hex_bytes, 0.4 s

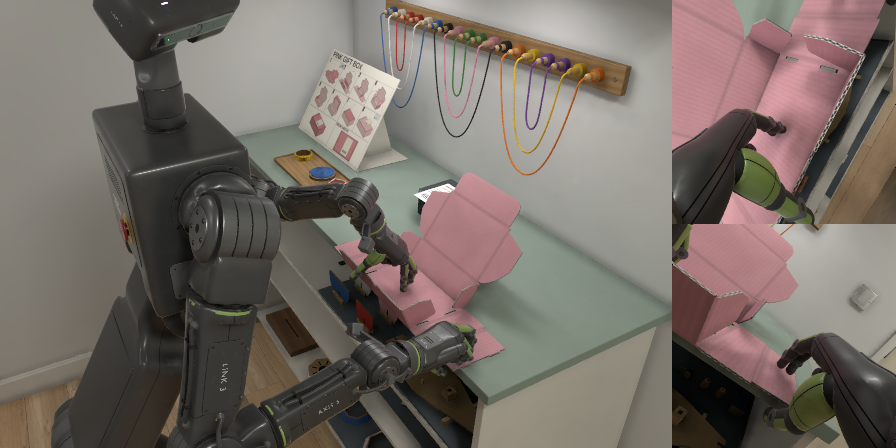R 206 790 837, 48 82 32, 68 -58 45, 51, tips 15 14 125, 24 80 126, 7 80 126, -10 40 66, -21 39 59. L 81 762 1046, -27 95 18, -96 -26 -6, 96, tips 15 12 123, 23 -101 126, 7 -107 125, -10 -40 66, -22 -39 60. Base. Camera 1614, -1 51 86, 100 2 0

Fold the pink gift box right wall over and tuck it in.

7D39647498147DA8C466C7FF7E38008018248008018238008008008008008008008028017FF8008008001A68008008008047DD7F1800800800800800800800800800800800800
